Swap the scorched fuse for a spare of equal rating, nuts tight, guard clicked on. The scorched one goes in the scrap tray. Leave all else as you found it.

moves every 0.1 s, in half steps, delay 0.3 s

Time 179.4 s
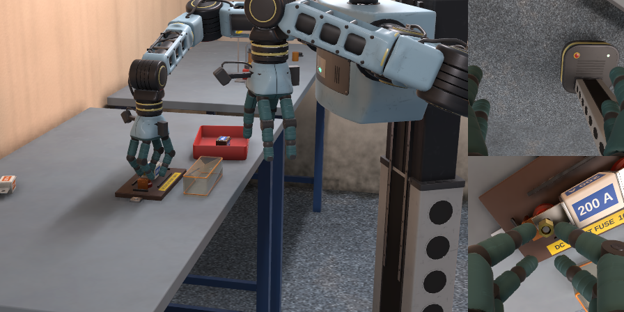C518 R456640670500600500566500575015t518484631i519515631m481516631r481484631e485563737 L517590558500600500476500597112t519566631i519434631m481434631r481566631e586560538

hold
R501500503498504499500t500504500i500496500m500495500
R499500502498512499500t500502499i500498499m500498499r500502499
R498500499500534500500t500505498i500492497m500493497r500507497
R493500496500562500500t500509496i500486494m500488494r500512494e497498487 Le497502501
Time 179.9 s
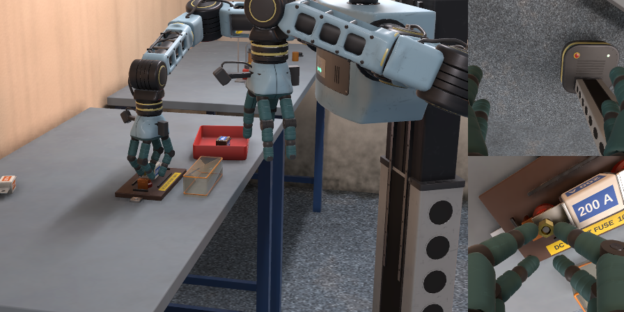C518 R456640670500600500566500575011t518486631i519514631m481514631r481486631e485563737 L517590558500600500476500597112t519566631i519434631m481434631r481566631e586560538

R489500495500594500500t500510496i500485493m500487494r500513494e496496485
R483498494500624500500t501511495i500484493m500490495r500510495e496500482
R479498496500644500500r500509496e496502482
R477498502500654500500e496502485
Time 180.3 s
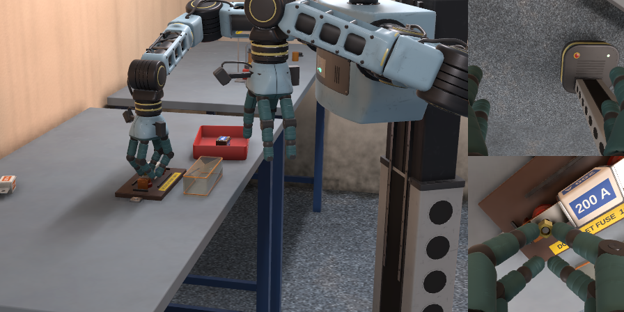C518 R455640669500600500577500564009t518487631i519512631m481507629r481493629e485563737 L517590558500600500476500597112t519566631i519434631m481434631r481566631e586560538

R476498508500658500500t500510496e498498490
R478498513500660500500e498500495
R482498518500660500500e500500500
R485500521500660500500e501494503
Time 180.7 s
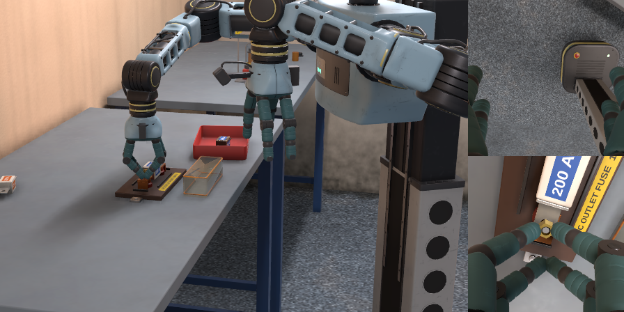C518 R452640668500600500600500496008t519488630i519512631m481506628r481494628e485563734 L517590558500600500476500597112t519566631i519434631m481434631r481566631e586560538

R490500520500632500500e503496508
R495498513500586500500
hold
hold
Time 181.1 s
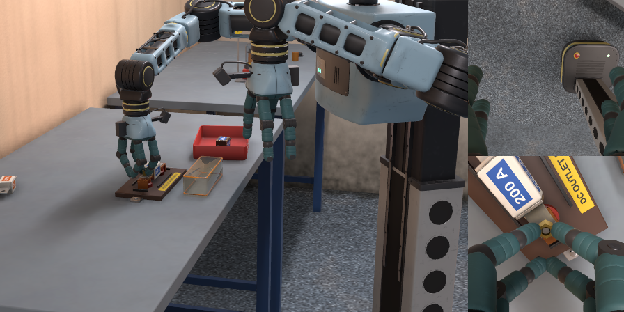C518 R448640670500600500560500420008t518488630i519512631m481506628r481494628e485563734 L517590558500600500476500597112t519566631i519434631m481434631r481566631e586560538

hold
hold
R502498501500498500500t500507497i500488495m500493497r500507497
R502498501500490500500t500503499i500496498m500498499r500502499
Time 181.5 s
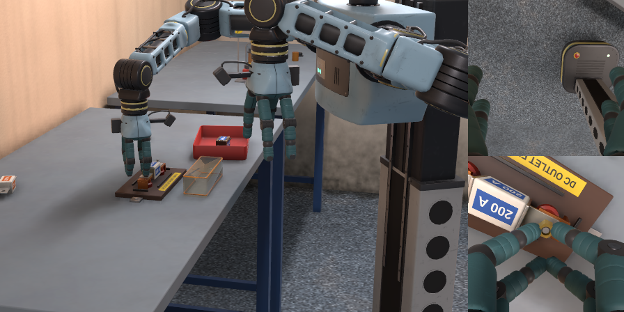C518 R448640672500600500526500404008t518488630i519512631m481506628r481494628e485563735 L517590559500600500476500597112t519566631i519434631m481434631r481566631e586560538

R504498496500456500500t500499500i500501500m500501500r500499500
R509498491499418502500t500497500i500503500m500503500r500497500
R513498487499382502500e496504489
R519498485499360502500e498498490
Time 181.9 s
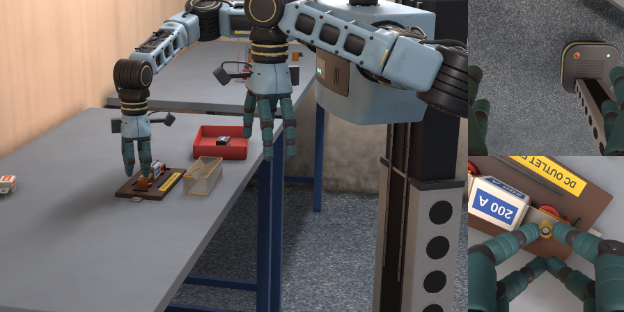C518 R448640672500600500529500404009t518488631i519513631m481506628r481494628e485563735 L517590559500600500476500597112t519566631i519434631m481434631r481566631e586560538

R522500487502348501500e500498496
R525500490500342500500e499504497
R524498497500340500500e501502503
R526498502500340500500m500503501r500497501e502502510
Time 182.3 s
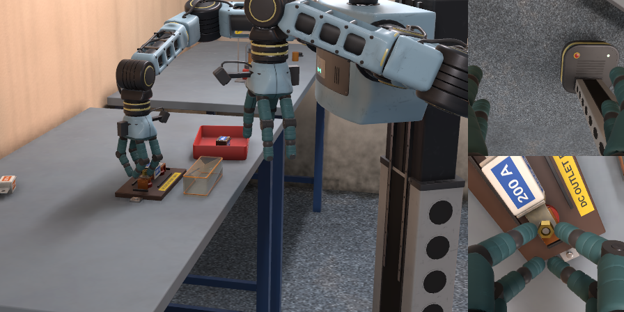C518 R450640669500600500580500441015t518485631i519515631m481509628r481491628e485563734 L517590559500600500476500597112t519566631i519434631m481434631r481566631e586560538

R525498508500340500500t500499500i500501500m500505502r500495502e503502513
R525500513500348500500m500506502r500494502e504502515
R516500513500390500500e504496513
R510500507500438500500m500503501r500497501e503496508
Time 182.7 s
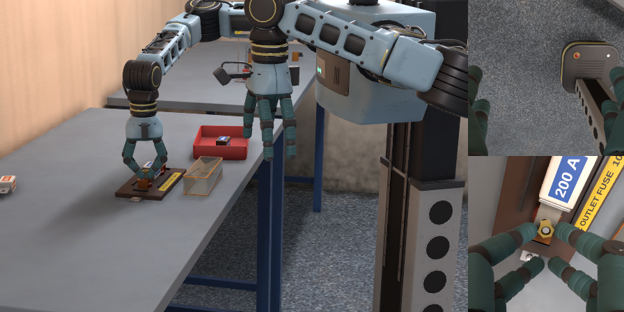C518 R453640668500600500597500525015t518485631i519515631m481510629r481490629e485563735 L517590558500600500476500597112t519566631i519434631m481434631r481566631e586560538

R504498504e501498503
R503498504500492500500i500501501
hold
hold
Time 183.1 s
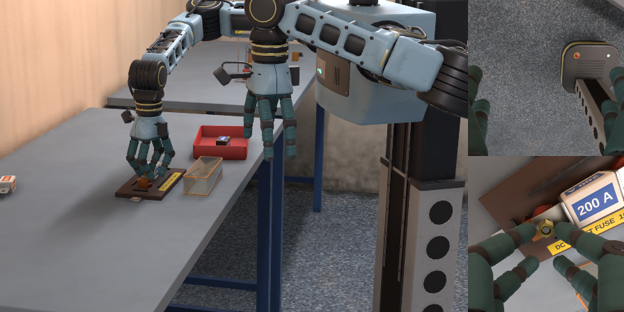C518 R456640670500600500567500574016t518484631i519515630m481515630r481485630e485563737 L517590558500600500476500597112t519566631i519434631m481434631r481566631e586560538

hold
Ri500502500
hold
R501500503
hold
Ri500503501
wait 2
R502500505t500504501i500497501m500496501r500504501
R502500505500502500500i500496500m500496500
R500500504500508500500t500504500i500496500m500495500r500504500
R499500502500520500500t500502499i500498499m500497499r500503499
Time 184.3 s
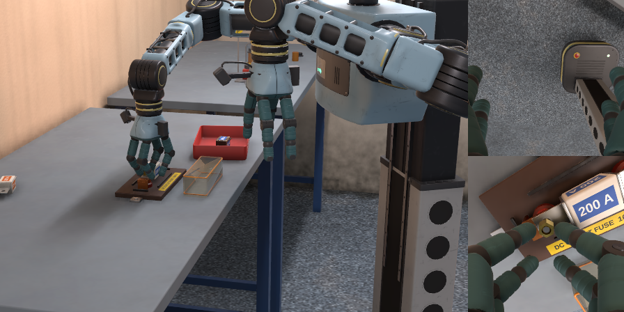C518 R456640670500600500566500575016t518484631i519516631m481515631r481485631e485563737 L517590558500600500476500597112t519566631i519434631m481434631r481566631e586560538

R496500498500548500500t500506497i500492496m500492496r500508496
R491500495500578500500t500510496i500486494m500487494r500513494
R485500495499610502500t500510496i500485494m500487494r500513494e496504485
R480500495499634502500t500511496e496502485
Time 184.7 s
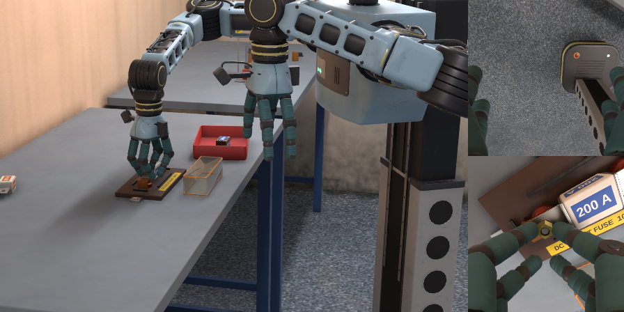C518 R456640670500600500569500573011t518486631i519513631m481511631r481488631e485563737 L517590558500600500476500597112t519566631i519434631m481434631r481566631e586560538

R479500498499650502500i500485494e496500485
R478500504500656500500e499496488
R478500509498660499500e497500492
R479498514500660500500e501496498
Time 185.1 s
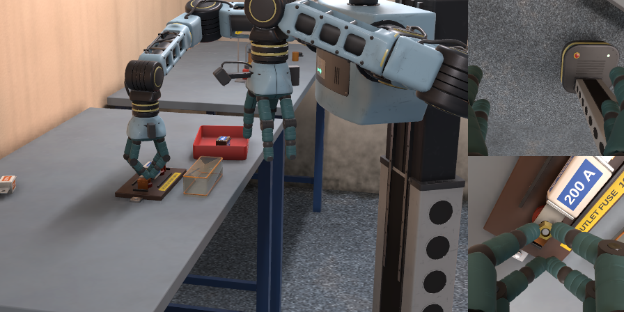C518 R453640669500600500596500528008t518488631i519512630m481506628r481494629e485563735 L517590558500600500476500597112t519566631i519434631m481434631r481566631e586560538

R484498519500660500500e501496503
R486500522500652500500
R491500518499610502500
R496500512499562502500
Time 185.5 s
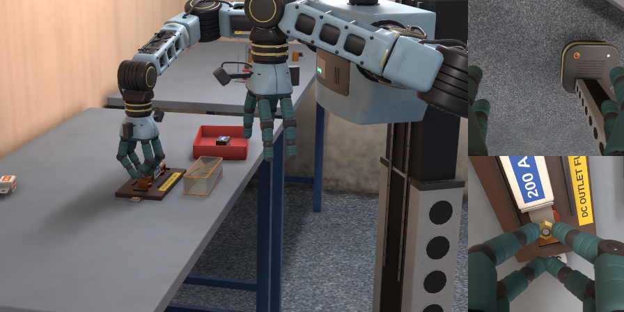C518 R450640669500600500583500444008t518488631i519512631m481506628r481494629e485563734 L517590558500600500476500597112t519566631i519434631m481434631r481566631e586560538

hold
R501500503500508500500
hold
hold
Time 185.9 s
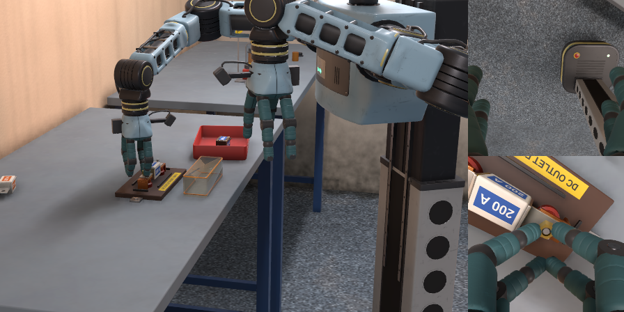C518 R448640672500600500529500404008t518488631i519512631m481506628r481494629e485563735 L517590558500600500476500597112t519566631i519434631m481434631r481566631e586560538

Rt500509496i500484492
Rt500505498i500492497m500495498r500505498
R501498503500496500500t500501500i500500501m500499500r500499500
R503498499500474500500t500498500i500502500m500502500r500498500
R505498494500438500500t500496500i500504500m500504500r500497500
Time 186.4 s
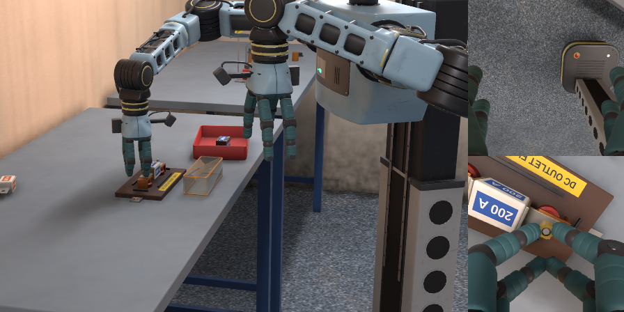C518 R448640672500600500526500403008t518488631i519512631m481506628r481494629e485563735 L517590559500600500476500597112t519566631i519434631m481434631r481566631e586560538

R511500488500398500500t500497500r500498500e498504490
R514500485500368500500m500502500e498502490
R521500486500352500500m500504501r500496501e499500493
R523498489500344500500m500505501r500495501e499502497
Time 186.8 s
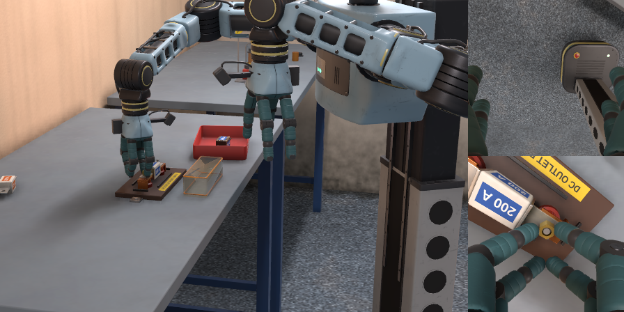C518 R448640671500600500544500410014t518485631i519515631m481508629r481491629e485563735 L517590559500600500476500597112t519566631i519434631m481434631r481566631e586560538

R525498495500342500500t500499500m500506502r500495502e501502503
R527498500500340500500r500496501e503498508
R526500506500340500500r500497501e503500513
R524498510500340500500m500502501e504502515
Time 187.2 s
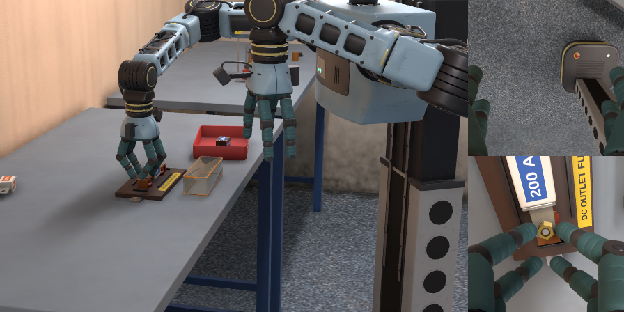C518 R451640669500600500596500470016t518484631i519517631m481512629r481487630e485563734 L517590558500600500476500597112t519566631i519434631m481434631r481566631e586560538

R519498512500368500500e504502515
R513500509500414500500e504500511
hold
hold
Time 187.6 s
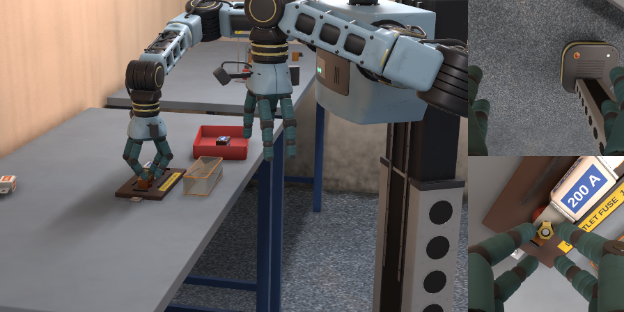C518 R455640669500600500583500555017t518484631i519517631m481516631r481484631e485563736 L517590558500600500476500597112t519566631i519434631m481434631r481566631e586560538

hold
Ri500502501
Rt500505500i500497501m500495500r500504500
hold
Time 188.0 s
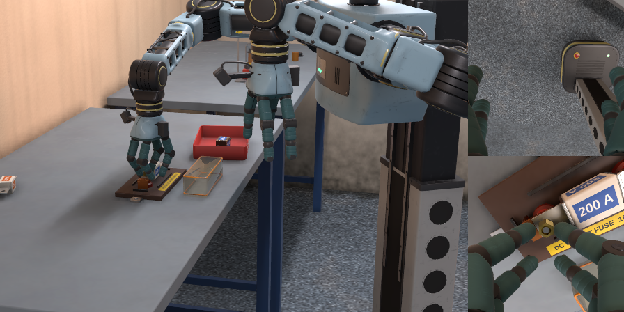C518 R456640670500600500566500576015t518483631i519515630m481516631r481484631e485563737 L517590558500600500476500597112t519566631i519434631m481434631r481566631e586560538

R501498503498502499500i500496500m500495500r500504500
R501498503498508499500t500501499m500497499r500502499
R500498500500520500500t500505497i500491496m500492496r500507497
R496500498500548500500t500509496i500486494m500488494r500512495
R492500494500578500500t500506498i500492497m500494498r500506498
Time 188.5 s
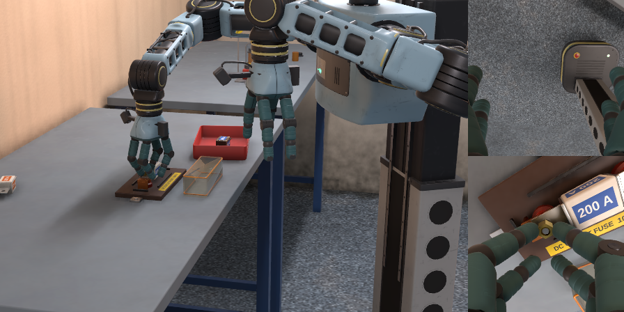C518 R456640670500600500566500575010t518487631i519513631m481512631r481487631e485563737 L517590558500600500476500597112t519566631i519434631m481434631r481566631e586560538

R486498493500610500500t501504499i500495498m500499500r500501500e496502487
R480498495500634500500i500494498e495500484
R479498498500650500500t501506498i500492496m500497498r500503498e496498485
R476500503500658500500i500490496m500496498r500504498e496498489
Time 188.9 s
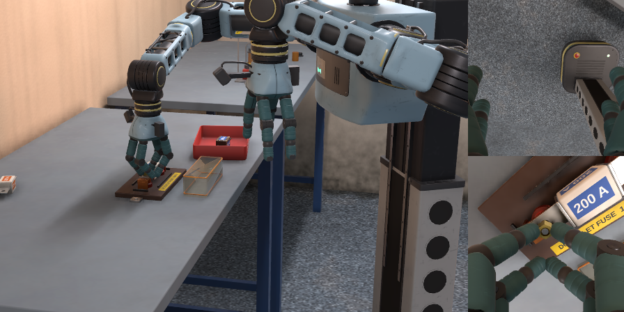C518 R455640669500600500580500559008t518487630i519512631m481506628r481493629e485563737 L517590558500600500476500597112t519566631i519434631m481434631r481566631e586560538

R477500511500660500500t500507497i500488495m500494497r500506497e498498495
R479500514500660500500t500508497i500486494m500493497r500507497e498498499
R483498521500660500500t500509496i500485493m500492496r500509496e503494504
R486498522500652500500
